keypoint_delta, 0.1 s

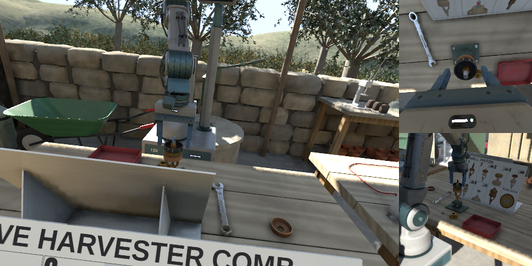R -48 277 561, 0 100 0, -100 0 5, 74. Base. Camera 442, 4 39 92, 99 -10 0

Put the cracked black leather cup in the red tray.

R500507500500500500500500500 B500500500
